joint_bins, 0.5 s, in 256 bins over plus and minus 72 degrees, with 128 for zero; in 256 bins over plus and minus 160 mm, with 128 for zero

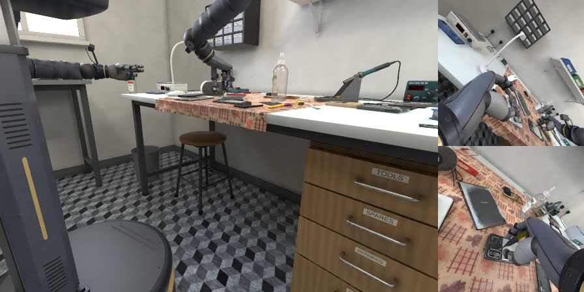R joints 73 37 -107 106 23 -84 116, 548 -189 818, 15 -6 -99, 86 -48 16, 22, tips 15 28 124, 24 66 125, 6 65 125, -10 40 63, -22 40 58. L joints -17 27 7 103 120 -36 -3, 471 229 904, 29 -96 0, -96 -29 0, 35, tips 15 -22 124, 24 -72 125, 6 -72 125, -10 -40 66, -22 -39 59. Torso joints 703. Base. Camera -283 -670 856, 82 49 -29, 52 -86 0

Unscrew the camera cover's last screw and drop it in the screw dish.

121 111 142 107 146 96 153 60 128 128 128 128 128 128 128 128 128 128 128 130 128 128 129 128 128 128 128 128 128 128 92 128 128 128 128 128 128 128 128 128 128 128 128 128 128 128 128 128 128 128
